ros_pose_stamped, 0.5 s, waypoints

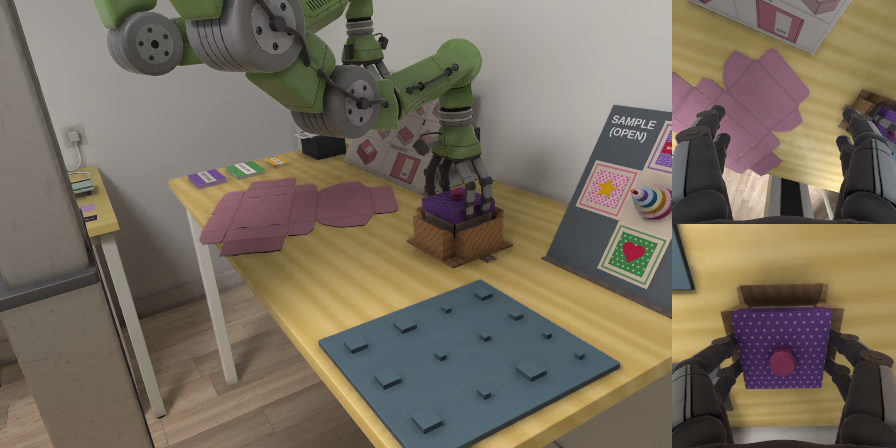R 580 -35 95, 1 0 -100, 1 100 0, 92, tips 18 -55 147, 18 52 147, -18 52 147, -18 -55 147. L 575 273 249, 0 0 -100, 31 -95 0, 126, tips 18 74 147, 18 -74 147, -18 -74 147, -18 74 147. Base. Camera -49 -779 476, 40 83 -39, 87 -48 -10
right_pose: {position: {x: 0.5804, y: -0.0351, z: 0.0946}, orientation: {x: 0.007, y: 1.000, z: 0.000, w: 0.003}}
right_gripper: {position: 0.0915}
right_thumb: {thumb_x: 0.0183, thumb_y: -0.0553, thumb_z: 0.1469}
right_index: {index_x: 0.0184, index_y: 0.0523, index_z: 0.1470}
right_middle: {middle_x: -0.0184, middle_y: 0.0521, middle_z: 0.1470}
right_ring: {ring_x: -0.0184, ring_y: -0.0555, ring_z: 0.1470}
left_pose: {position: {x: 0.5754, y: 0.2725, z: 0.2490}, orientation: {x: -0.988, y: -0.156, z: -0.001, w: 0.001}}
left_gripper: {position: 0.1261}
left_thumb: {thumb_x: 0.0184, thumb_y: 0.0740, thumb_z: 0.1466}
left_index: {index_x: 0.0184, index_y: -0.0741, index_z: 0.1465}
left_middle: {middle_x: -0.0184, middle_y: -0.0741, middle_z: 0.1465}
left_ring: {ring_x: -0.0184, ring_y: 0.0741, ring_z: 0.1465}
base: {forward: 0.0000, left: 0.0000, turn_left: 0.000}

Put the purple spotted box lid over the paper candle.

right_pose: {position: {x: 0.5797, y: -0.0355, z: 0.0857}, orientation: {x: 0.007, y: 1.000, z: 0.001, w: -0.001}}
right_gripper: {position: 0.0774}
right_thumb: {thumb_x: 0.0183, thumb_y: -0.0417, thumb_z: 0.1472}
right_index: {index_x: 0.0184, index_y: 0.0309, index_z: 0.1466}
right_middle: {middle_x: -0.0184, middle_y: 0.0312, middle_z: 0.1461}
right_ring: {ring_x: -0.0184, ring_y: -0.0333, ring_z: 0.1469}
left_pose: {position: {x: 0.5749, y: 0.2725, z: 0.2493}, orientation: {x: -0.988, y: -0.156, z: -0.001, w: 0.001}}
